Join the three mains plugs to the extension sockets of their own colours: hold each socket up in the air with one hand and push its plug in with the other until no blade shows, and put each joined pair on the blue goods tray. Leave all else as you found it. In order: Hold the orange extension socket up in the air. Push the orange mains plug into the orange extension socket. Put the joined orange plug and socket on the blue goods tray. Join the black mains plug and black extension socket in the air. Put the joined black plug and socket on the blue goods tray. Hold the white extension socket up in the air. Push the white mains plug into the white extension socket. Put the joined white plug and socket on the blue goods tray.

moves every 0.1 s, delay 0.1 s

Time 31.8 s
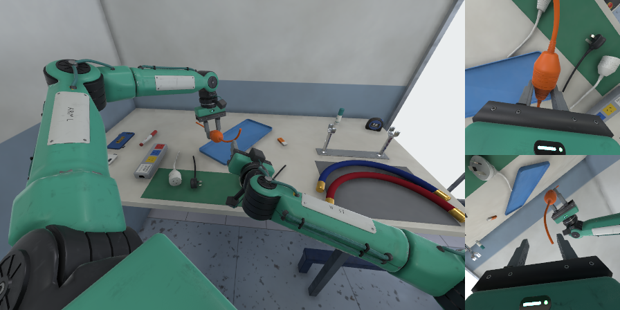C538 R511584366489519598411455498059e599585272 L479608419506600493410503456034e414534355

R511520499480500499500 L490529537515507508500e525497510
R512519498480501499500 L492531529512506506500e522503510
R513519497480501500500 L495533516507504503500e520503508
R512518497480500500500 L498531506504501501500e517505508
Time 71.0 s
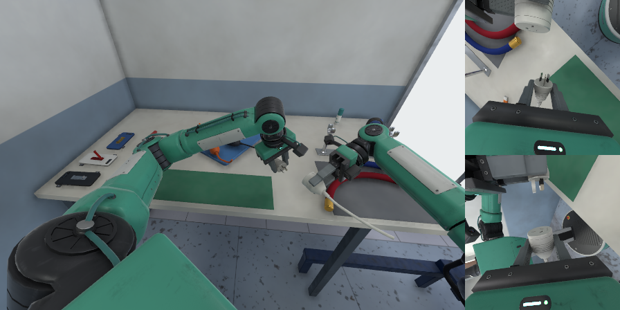C538 R556598337420545460536589528043e611578266 L543600362533591524418540460034e444589363

L519492482505497497500
L511497486
hold
hold
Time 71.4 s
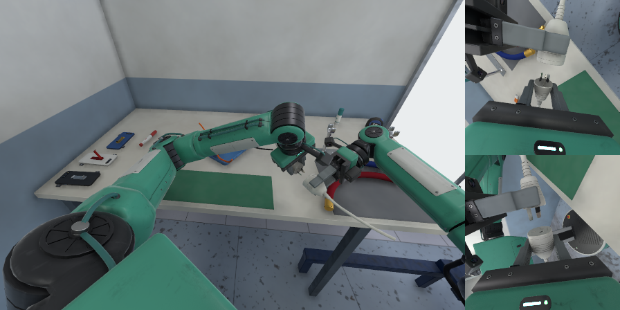C538 R556598337420545460536589528043e611578266 L550597356536588531421546459034e451589364

hold
L500499498
hold
L501499494501500499500
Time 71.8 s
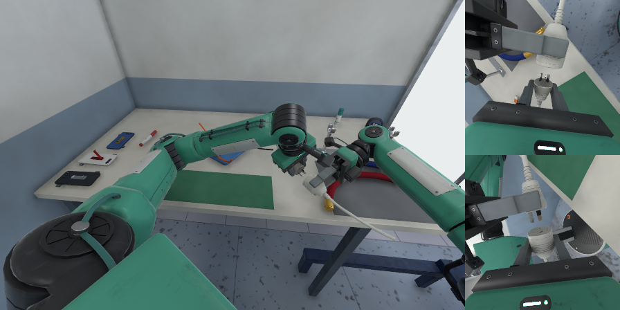C538 R556598337420545460536589528043e611578266 L550597356536588531421546459034e451589364

L502499491
L502499491
L502499493
R500499499500501500500 L502499495
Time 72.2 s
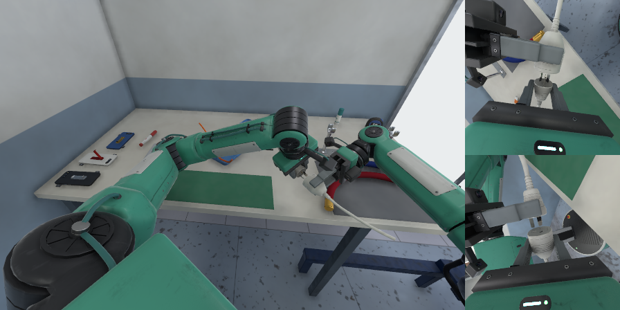C538 R556598337420545460536589528043e611578266 L551597353536588531422547460034e452589363

hold
R500499498
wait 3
L500499498
L501499497500501500500
L502499496
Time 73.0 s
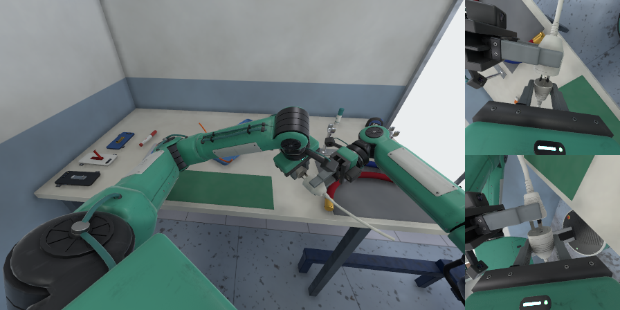C538 R556598337420545461536589528043e611578266 L551597352536588531421547460034e453590363

L502499495
L503499494
L503499494
hold
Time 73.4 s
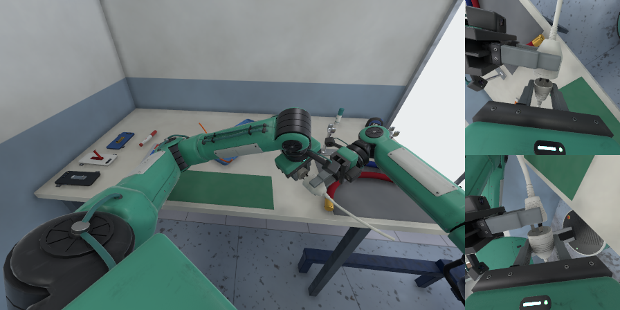C538 R556598337420545461536589528043e611578266 L552597351537588531421547460034e454590363

hold
hold
L503499493
L506500489
L507500487
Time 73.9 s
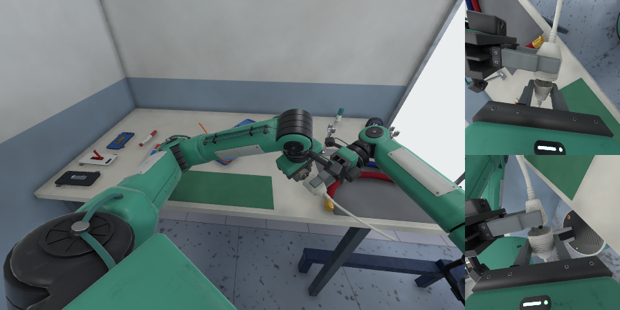C538 R556598336420545460536589528043e611578266 L553598349536588531421547460034e456590363

L507500486
L507500485e509497501
L507500485499501499500e506493502
L506500487e504493502
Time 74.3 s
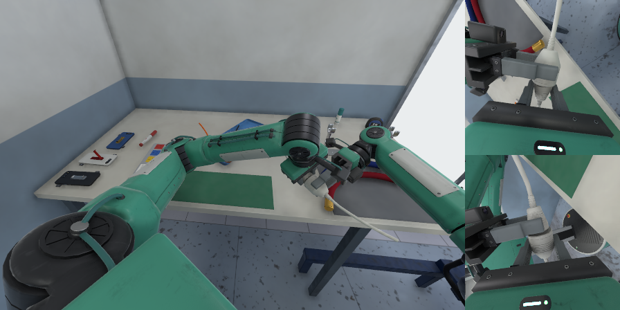C538 R557598336420545460536589528043e612578265 L555598346536588533422547460034e459589364

L505500488e503494502
Re496496505 Le504497501
hold
L502499494
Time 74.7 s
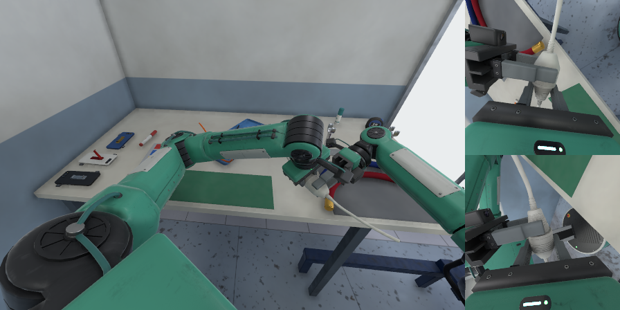C538 R557598335421545459536589528043e612577265 L555598346536587533422547459034e459586364

L499498498
L497498503
L496498505
L497498504
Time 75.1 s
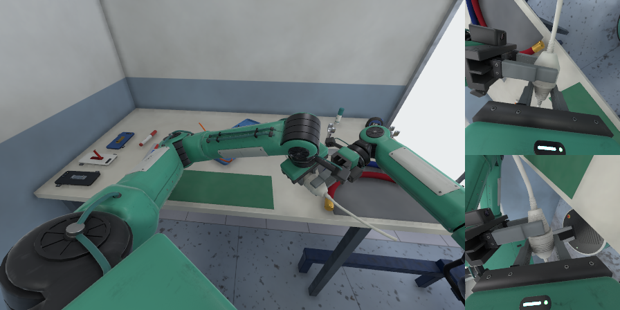C538 R556598337420545461537589528043e611577266 L554597347537588531421547460034e456586364

hold
L500499499
L501499498
hold
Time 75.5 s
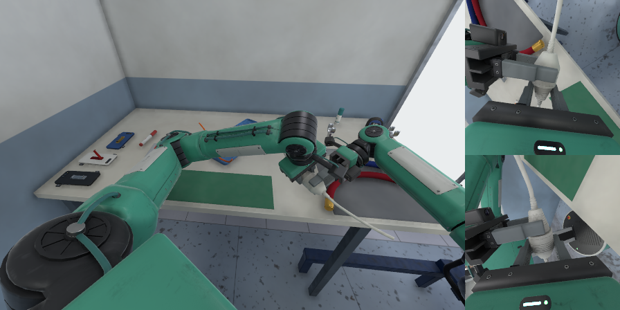C538 R556597337420545461537589528043e611577266 L554597348537588531421547460034e456586364

hold
hold
R500499498500499500515
hold
hold
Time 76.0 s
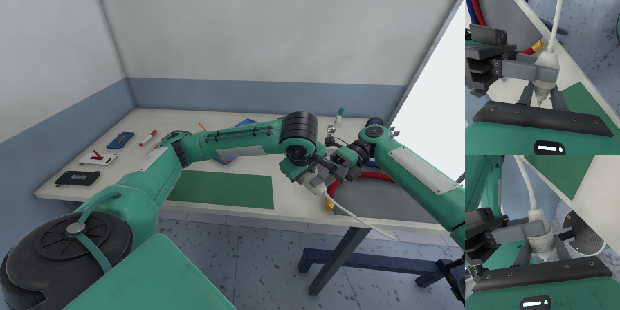C538 R556597337420545460536589528054e611577266 L554597348537588531421547460034e456586364

L500499498
R502499498 L498499498
R504498498 L495501499
R508496496 L490502502
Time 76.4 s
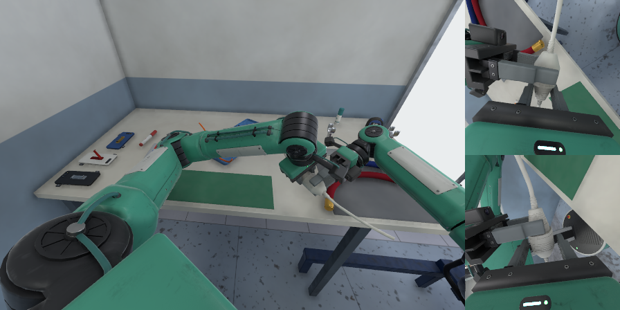C538 R556598337420545460536589528058e611577266 L553598348537588531421547460034e455586364

R512494494 L483502507499499500500
R516490491 L478501517499497501500
R516486488e512492490 L475498530498495501500
R513484493e507486497 L473495540497493501500
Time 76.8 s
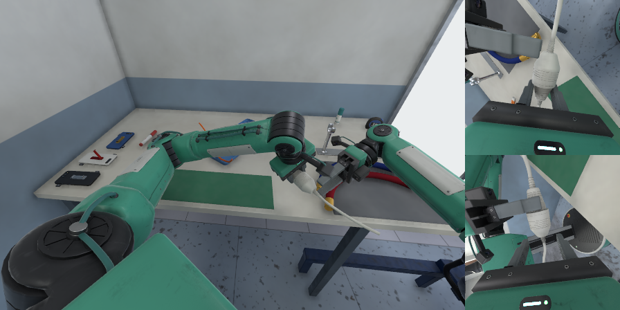C538 R562594334420545460536589528058e616575263 L546599353535588531422546457034e443586364

R506483507500500501500e492482511 L472493545497492501500
R500488517e480485520 L472494548498491502500
R496500519500500499500 L473495549498491502500
R496509511 L474495549497490501500
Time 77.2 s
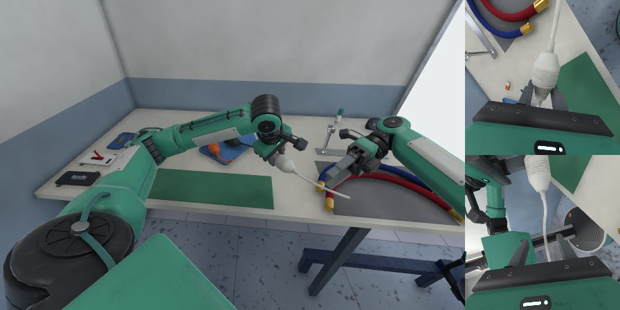C538 R564590338420544460535589528058e611569268 L534597373530590531427542446034e431582362

R497511502 L475495549497489501500e485491498
R499508497 L476496548497488502500
L477497549497487501500
L477499551497486501500
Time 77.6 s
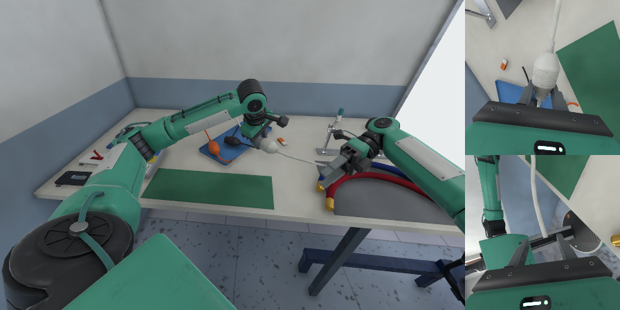C538 R563594340420545460536589528058e609571269 L524596395523593530436537433034e426579362

R500499498 L478501551497484501500
L481502549497483501500
L484504547496482501500
L487505544497482500500e519496506
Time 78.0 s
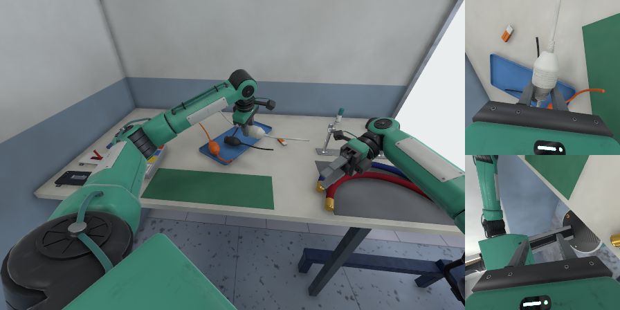C538 R563594340420545460536589528058e610571268 L515598417515595528454532417034e429578363

L489507542497481500500e521495506
L491508538497481500500
L495510534497481501500
L498511530498481501500
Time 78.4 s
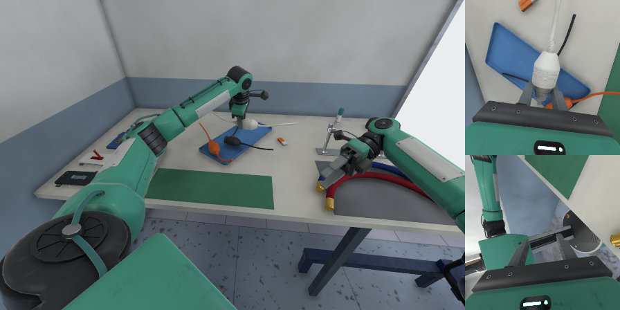C538 R563594340420545460536589528058e610571268 L510602435507597525478526406034e439576365

L500512527498481501500
L502513523499481500500
L504513520499480500500
L506515517498481501500
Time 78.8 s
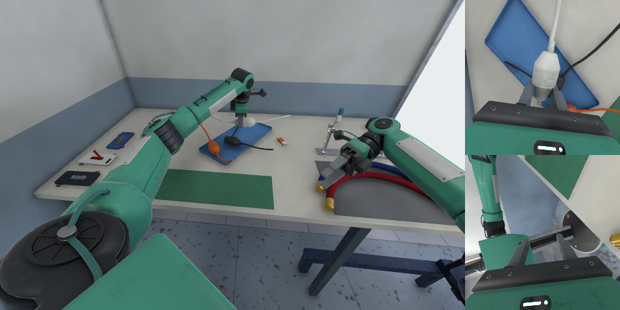C538 R563594340420545460536589528058e610571268 L509608447500598521506521402034e451576366

L508515515498481501500
L508519512499483501500
L506524509500487501500
L504528504500492501500
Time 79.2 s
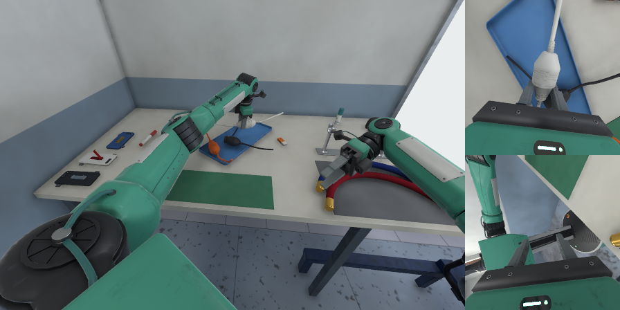C538 R563594340420545460536589528058e609571268 L512617454493598516530517406034e466574366

L502528500
L501521498
L501511498
R500499498 L501503497
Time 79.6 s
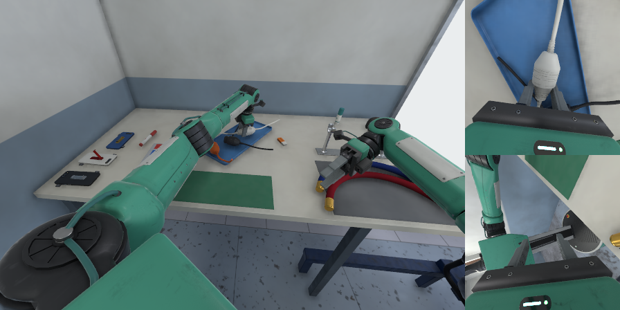C538 R563594340420545460536589528058e609571268 L512628455492598516535518408034e470577365

L501500497
hold
hold
hold
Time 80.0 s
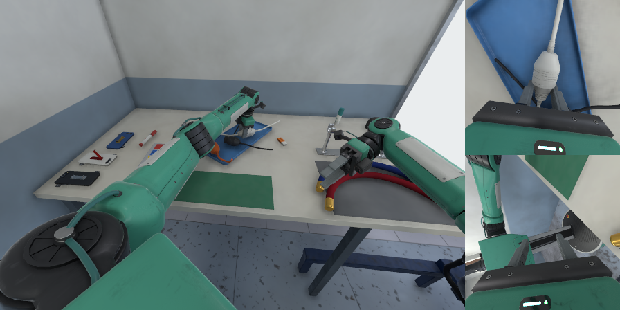C538 R563594340420545460536589528058e609571268 L513629455492598516535518408034e470577365

hold
hold
L499497496
hold
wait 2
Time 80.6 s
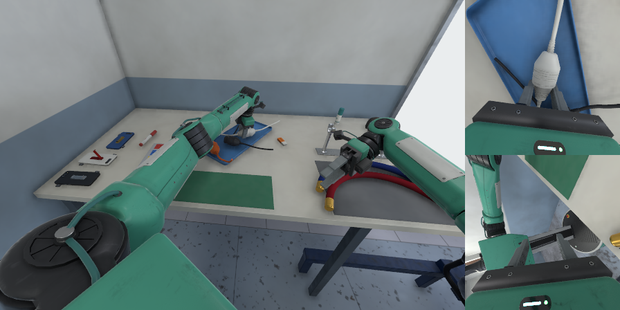C538 R563594340420545460536589528058e609571268 L513629455492598516535518408034e469577365

hold
L500498497500500500516
hold
hold
L499498498
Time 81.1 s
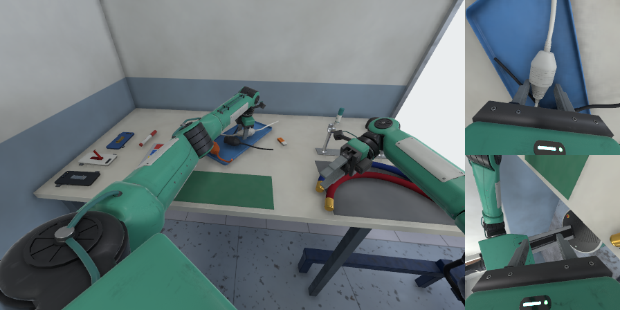C538 R563594340420545460536589528058e609571268 L513629455492598516535517408050e469577365

L500494497
L501487496
L501475492
L501463488e490488503
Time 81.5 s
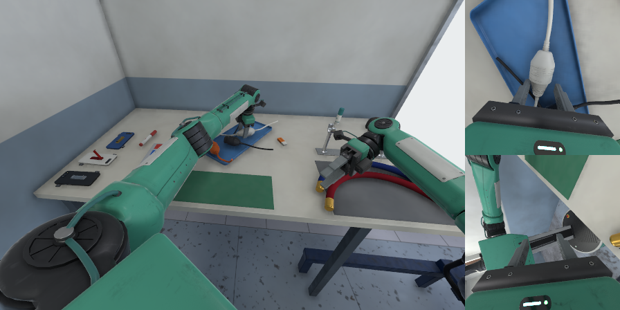C538 R563594340420545460536589528058e609571268 L513624453492598516535517408050e467576365

L500457480
L499457471
L498465469
L498474475
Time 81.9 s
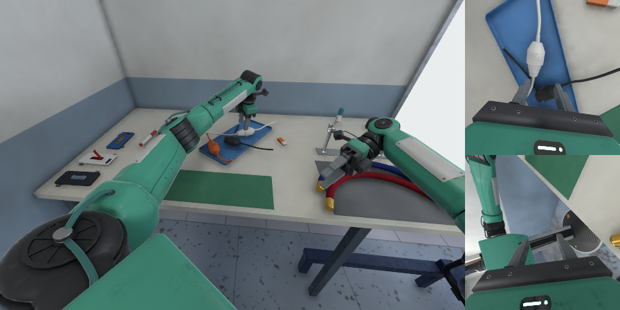C538 R563594340420545460536589528058e609571268 L513607444492598516535518408050e456574367

L499484483
hold
hold
hold
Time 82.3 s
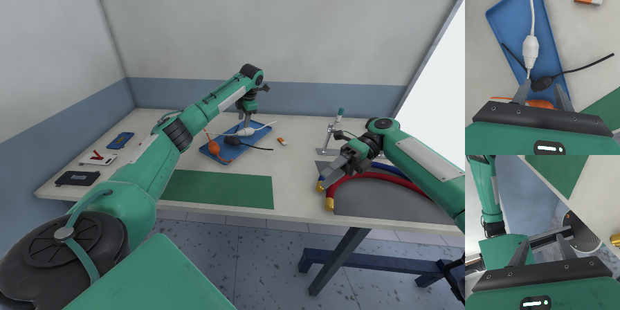C538 R563594340420545460536589528058e609571268 L512603440492598516535518408050e454575367

hold
hold
hold
hold
L500498499
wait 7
L500499499
hold
hold
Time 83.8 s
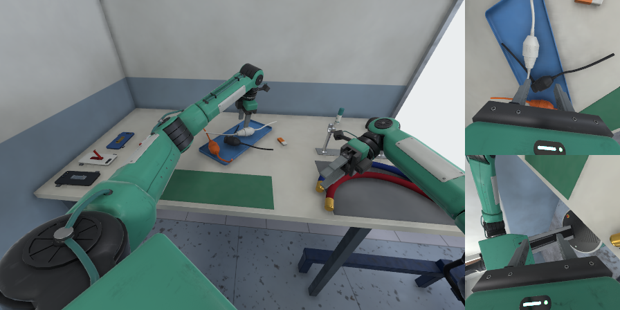C538 R563594340420545460536589528058e609571268 L512603440492598516535517408050e454574367

hold
hold
hold
hold
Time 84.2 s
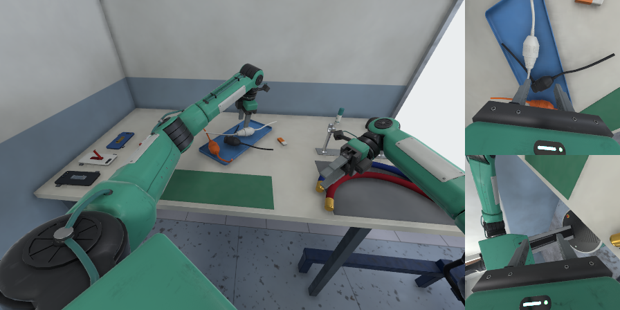C538 R563594340420545460536589528058e609571268 L512603440492598516535518408050e454574367

hold
hold
hold
hold
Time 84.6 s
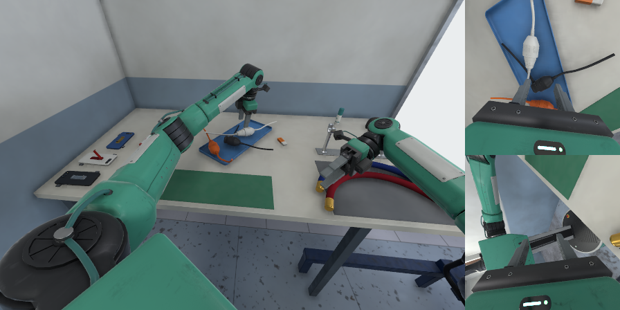C538 R563594340420545460536589528058e609571268 L512603440492598516535518408050e454574367

done
